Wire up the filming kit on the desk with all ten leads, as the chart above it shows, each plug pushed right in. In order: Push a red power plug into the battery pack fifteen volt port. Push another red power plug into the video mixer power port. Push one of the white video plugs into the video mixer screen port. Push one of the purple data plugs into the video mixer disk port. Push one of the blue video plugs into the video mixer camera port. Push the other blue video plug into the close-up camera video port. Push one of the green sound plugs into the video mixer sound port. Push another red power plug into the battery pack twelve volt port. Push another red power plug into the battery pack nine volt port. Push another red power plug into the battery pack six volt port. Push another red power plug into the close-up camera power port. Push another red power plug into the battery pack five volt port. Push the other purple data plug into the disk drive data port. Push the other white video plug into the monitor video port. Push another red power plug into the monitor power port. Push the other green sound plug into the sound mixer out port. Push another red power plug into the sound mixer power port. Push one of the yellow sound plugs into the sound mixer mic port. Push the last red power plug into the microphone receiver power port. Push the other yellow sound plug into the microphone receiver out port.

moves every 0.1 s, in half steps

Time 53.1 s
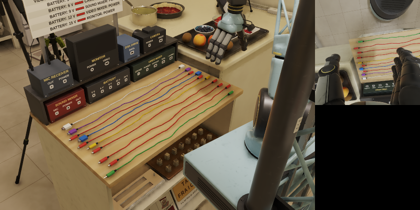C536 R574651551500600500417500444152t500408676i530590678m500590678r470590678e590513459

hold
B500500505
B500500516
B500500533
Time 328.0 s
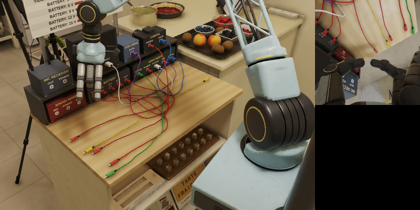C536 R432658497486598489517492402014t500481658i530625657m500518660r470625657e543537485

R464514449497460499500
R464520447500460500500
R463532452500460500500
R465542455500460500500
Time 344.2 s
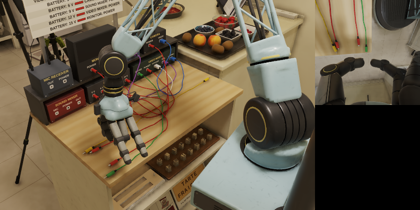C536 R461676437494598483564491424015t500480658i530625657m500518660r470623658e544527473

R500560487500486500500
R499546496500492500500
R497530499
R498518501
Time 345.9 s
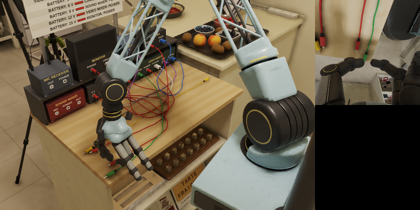C536 R460698435497599484584494447015t500480658i530625657m500518660r470623658e527541481

R499548496501488502500
R499542498501494502500
R500534500
R502522499
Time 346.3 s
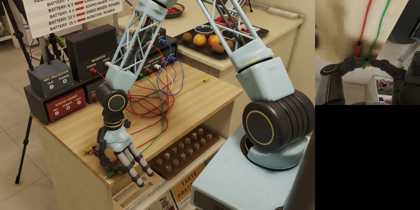C536 R460707434497599484588495452015t500480658i530625657m500518660r470623658e521545482

R500516500
R500508500
R500504500
Rt500500501
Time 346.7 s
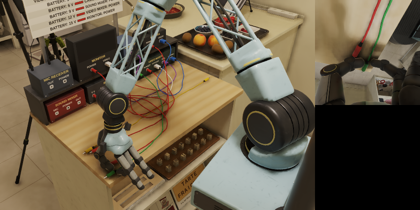C536 R459709434496599484588495452014t500480657i530625657m500518660r470623658e519546481

hold
hold
Rt500502501m500497500
Rt500504501m500495500
Rm500495500
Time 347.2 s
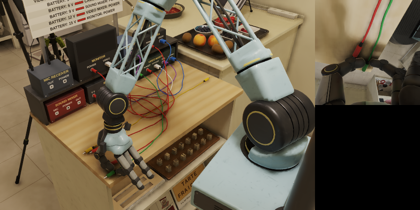C536 R459709434496599484588496452008t500483657i530625657m500514660r470623658e519546481

Rt500504501m500495500
Rt500503501m500495500
Rt500498501m500495500
Rt500500499m500498498r500501499
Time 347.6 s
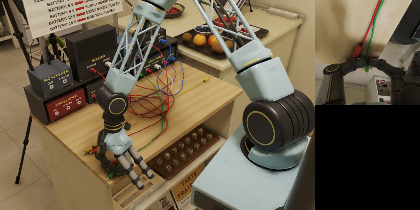C536 R459709434496599484588496452002t500485658i530625657m500510660r470623658e519546481

R502504499t500503497i500496503m500494495r500498502
Rt500507496i500492507m500490493r500494505
Rt500508496i500493506m500488493r500491507
R503498501i500492506r500491507
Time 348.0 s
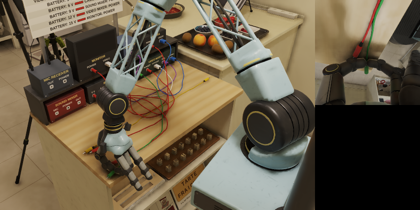C536 R459709434497599484588495452000t500486656i530618663m500508658r470613666e519546481

R503490501t500506497i500492506m500490495r500494504
R503482501t500504499i500493505m500494498
R503474501t500502500i500494504m500497500r500502499
R507466506t500502500i500497502m500497499r500506496
